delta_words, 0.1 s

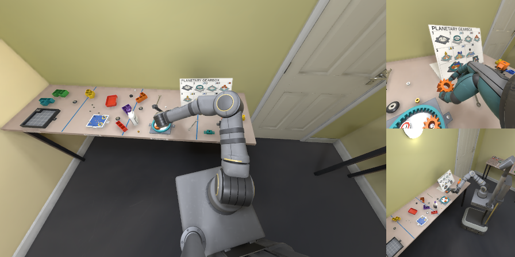R -126 608 541, -33 79 52, 82 -2 56, 18, tips 13 17 104, 13 59 105, 5 37 56. Base. Camera 716, 0 82 57, 100 0 0

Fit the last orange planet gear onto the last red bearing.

R left 12 down 3 tipnear 1 ccw 1 tipright 1 close 15t500505499i500495499m500500499 B500500500
